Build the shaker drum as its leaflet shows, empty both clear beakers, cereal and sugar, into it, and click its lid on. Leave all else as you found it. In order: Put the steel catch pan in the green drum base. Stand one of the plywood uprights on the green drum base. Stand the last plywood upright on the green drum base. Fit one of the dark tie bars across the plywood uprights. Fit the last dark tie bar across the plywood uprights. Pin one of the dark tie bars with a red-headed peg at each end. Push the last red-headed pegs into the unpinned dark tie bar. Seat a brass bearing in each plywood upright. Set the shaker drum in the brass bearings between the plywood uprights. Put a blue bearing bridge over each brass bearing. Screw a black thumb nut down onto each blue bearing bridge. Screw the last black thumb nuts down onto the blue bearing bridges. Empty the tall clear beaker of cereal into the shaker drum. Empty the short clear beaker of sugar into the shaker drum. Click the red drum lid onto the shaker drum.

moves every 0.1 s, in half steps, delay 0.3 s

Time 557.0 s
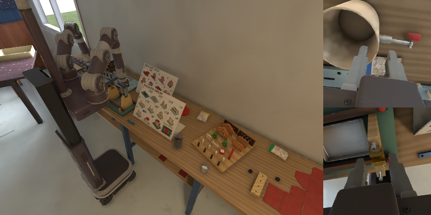C541 R424707531500600501575500434036e420582514 L330713613500600500426500567030e331593581

L499524496
L500510497
hold
hold
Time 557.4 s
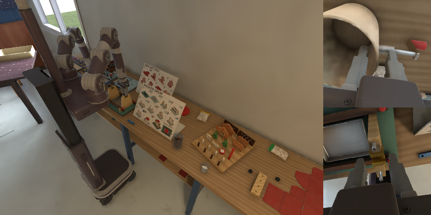C541 R424707531500600501575500434036e420582514 L329724613500600500426500568030e331602584

L500498497500500500470
hold
hold
hold
L500496497
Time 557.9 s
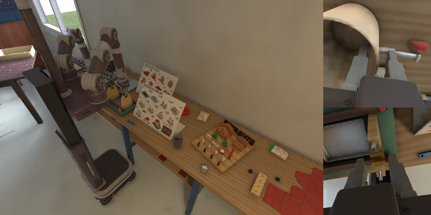C541 R424707531500600501575500434036e420582514 L329724613500600500426500568021e331603584

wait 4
L500494497
hold
hold
hold
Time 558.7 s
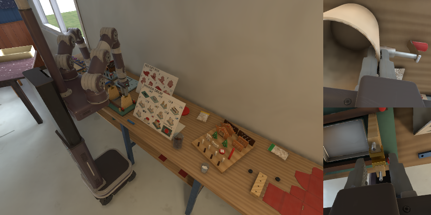C541 R424707531500600501575500434036e420582514 L329724613499600500426500568007e331603584

R502480496 L502474496
R502462490 L502446496
R513452467 L500416497
R523454442 L502396496
R532472421 L502386496
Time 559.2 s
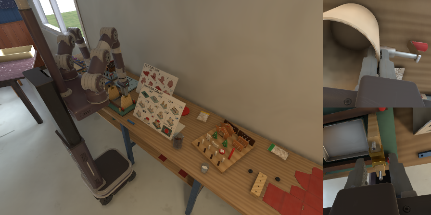C541 R424704531501600501575500434036e420579511 L329721613499600500426500568007e331598582

R537490412 L502386496
R537500409 L504386496500504500500
R535508413 L512390492500510500500
R528528429 L525404477499526499500
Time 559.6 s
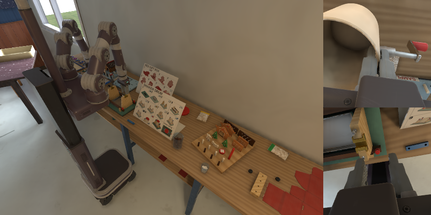C541 R429697518500600501575500434036e426571503 L329699612499600500426499568007e331580573

R518542454 L539424463499542499500
R510542475 L548448458500550500500
R504530489 L551472455499552499500
R499516496 L551488452499552499500
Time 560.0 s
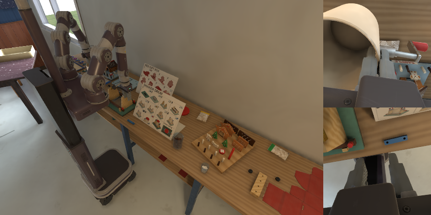C541 R436701502500600501575501434036e436576501 L333677609500600500437499577007e334567561

L551494452499554499500
L551496452497552500500
R500498497e490498482 L553498451497552500500e528484486
Re490498482 L553498451499554499500e528484486
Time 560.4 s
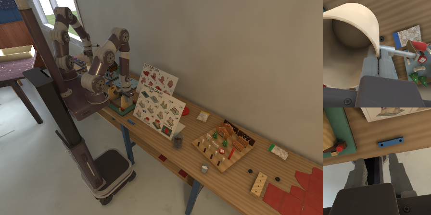C541 R437707500500600501575500434036e439580503 L345672600499600501471499596005e340562554

L551498452499554499500e525490480
L551496452499554499500e525492477
L551498452499554499500e525494477
L551498455499552499500e525496480
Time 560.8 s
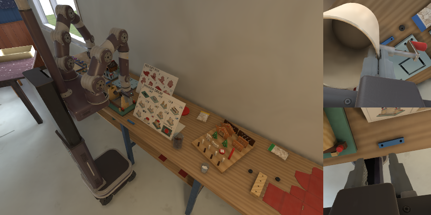C541 R437707500501600501575500434036e437580501 L356672590499600501511500599006e346559549

L551498452497554500500e527498479
L551498452497554500500e527498479
L551498452499554499500e527498479
L551498452499554499500e525500477
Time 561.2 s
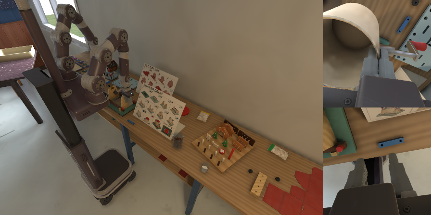C541 R437707500501600501575500434036e437580501 L367672581499600501549500587006e351557544

L551498452497552500500
L551498452497554500500
L552498454499554499500
L552498454500554500500
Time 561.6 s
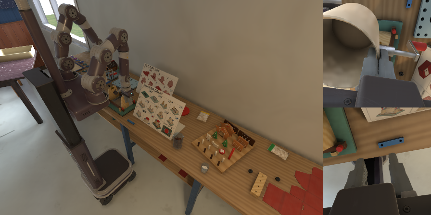C541 R437707500501600501575500434036e437580501 L378673571499600500579500561006e356557539

L551496452500554500500
L551498452499554499500
L551498455497554500500
L551498455499554501500
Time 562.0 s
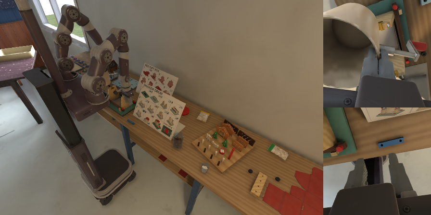C541 R437707500501600501575500434036e437580501 L390673561499600501597501525006e362557534

L552498454500552500500
L552498454499552499500
L550500453497554500500
L550508453497554500500
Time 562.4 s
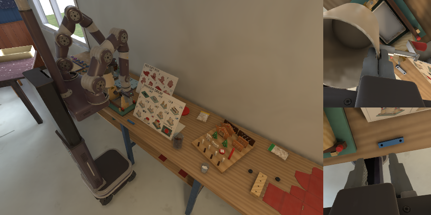C541 R437707500501600501575500434036e437580501 L400673552499600501599501489006e367558531

L548522458500550500500
L536556468500538500500
L521586479500524500500
L508594491500510500500
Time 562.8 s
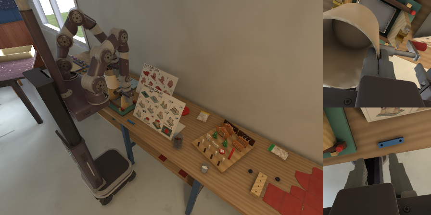C541 R437707500501600501575500434036e437580501 L411673543500600500587500451006e373560527

L500584497
L496562498
L494538500500500500500
L496518498
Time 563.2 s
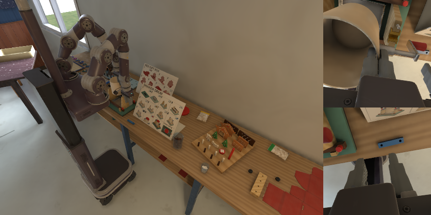C541 R437707500500600501575500434036e437580501 L417692538499600500576500435006e389574529

hold
hold
hold
hold
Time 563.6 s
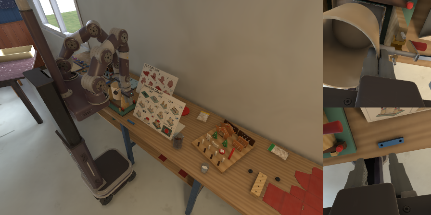C541 R437707500500600501575500434036e437580501 L417700538500600500576500435006e392578530

L497498500
R499498501 L496500501
hold
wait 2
L496498501
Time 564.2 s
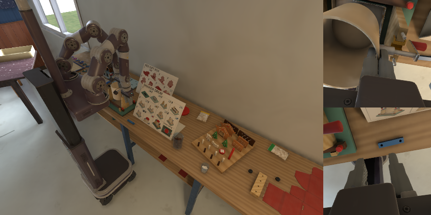C541 R437707500500600501575500434036e437580501 L417700538500600500576500435006e392578530

L497500505503498500500
L497502505503496500500
L497504503
L497506500
L497506500
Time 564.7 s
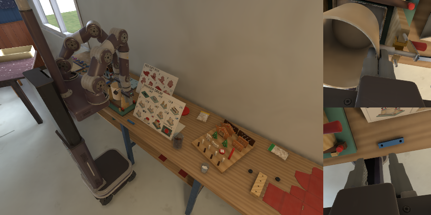C541 R437707500500600501575500434036e437580501 L416701539500600501577501436006e392579530

L497506500500500500500
L497506500
L499508499
L499508499
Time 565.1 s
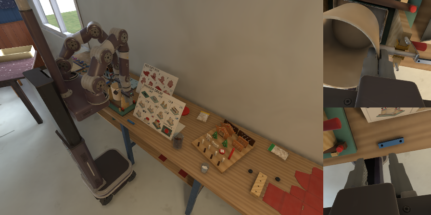C541 R437707500500600501575500434036e437580501 L416703539500600501577501436006e393580531

L499506499
L497506500
L496508498
L499498499
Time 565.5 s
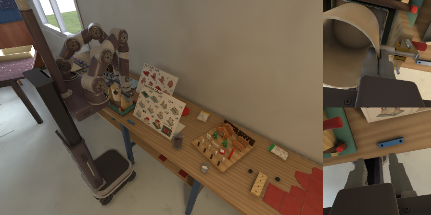C541 R437707500500600501575500434036e437580501 L416705539500600500577500436006e394582531

L497498500
hold
hold
hold
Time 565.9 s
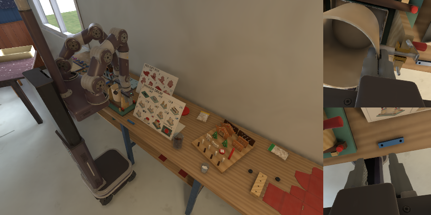C541 R437707500500600501575500434036e437580501 L416705539500600500577500437006e394582531

hold
L497498500500500500520
hold
hold
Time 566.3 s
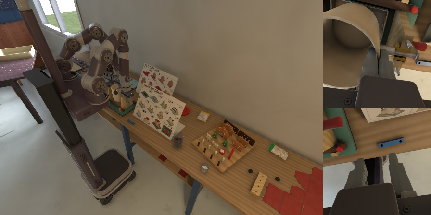C541 R437707500500600501575500434036e437580501 L416705539500600500577500437006e394582531

hold
hold
L497500497
hold
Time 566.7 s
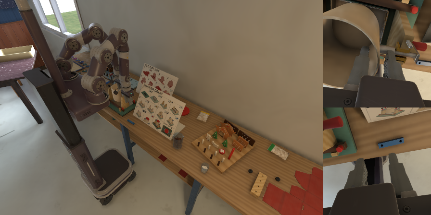C541 R437707500500600501575500434036e437580501 L416705539500600500577500437026e394582532

hold
R499500499500502500500 L497494500
R499506496500514500500 L497476500
R499514490500532500503 L499454499
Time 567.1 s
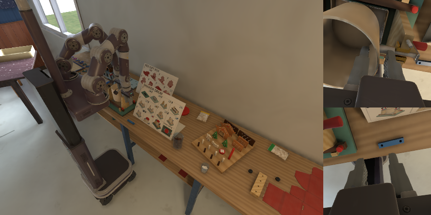C541 R437707500500600501575500434036e437580501 L416705539500600500577500437026e394582531

R498522483500552500500 L497428500
R500530479500566500500 L494412508500494500500
R501534477500574500500 L476438540499474501500
R500538476500578500500 L460470575499452501500
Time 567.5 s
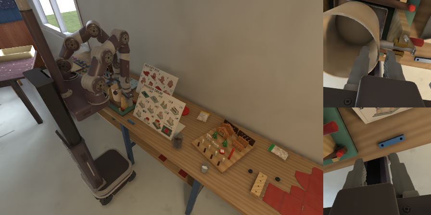C541 R437710499500600500558500418039e439584502 L416696539500600501577500437026e389575530

R500538479499578499500 L449492593501442501500
R501536477499578499503 L446498596501440501503
R500534476500578500500 L445500594501438501500
R499536474500576500500 L446500593501438501500
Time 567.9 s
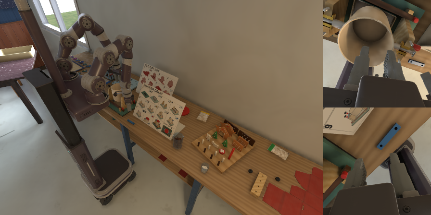C541 R438718494500600500504500400039e445593504 L409687553500600500592500462026e380569537

R500542479501566499500 L449498593501440501500
R501548483500552497500 L447500595501438501500
R499540490499530499500 L447500595503438500500
R499528496 L446502596503440500500
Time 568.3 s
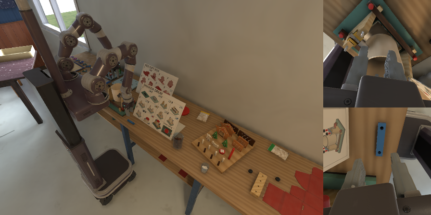C541 R438726490500600500455500411042e449600504 L399687571500600499600500501029e374570546

R499514499 L447508595501442501500
L449520590501442501500
L457546575501450501500
L467572556501462501500
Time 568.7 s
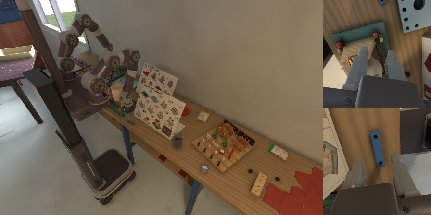C541 R438734488500600499439500421042e452611504 L387688594500600499587500549029e365574560

L479590534503478500500
L489602515503490500500
L496608501
L497606497
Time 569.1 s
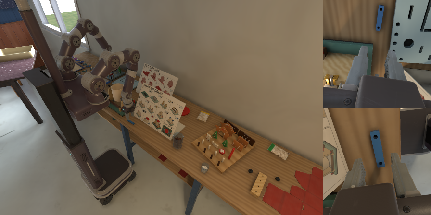C541 R438734488500600500439500420042e452611505 L380702607500600499570501572029e363587572

L499598496
L497586497
L497562497
L497542497
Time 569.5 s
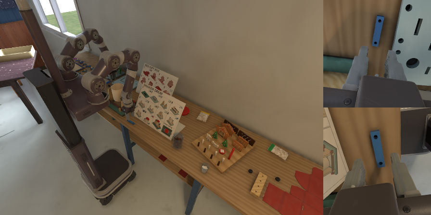C541 R438734488500600500439500420042e452611505 L380722608499600499569501572029e365601578

L500520497
hold
hold
hold
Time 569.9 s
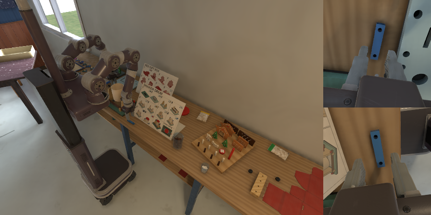C541 R438734488500600500439500420042e452611505 L379735608500600499569501573029e367614581

hold
hold
R500500497 L500498497
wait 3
R496516496501502501500 L500514497
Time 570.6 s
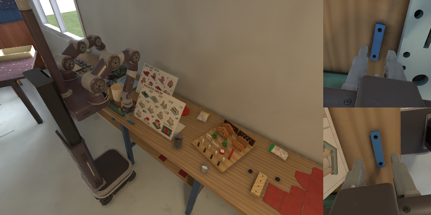C541 R439734488500600500439500420042e452611504 L380735608500600500569500573029e367615581

R495534494 L500534497503498500500
R497544497 L499544496
R499546499 L499544499
R499536499 L499534499
R497524497 L499522499
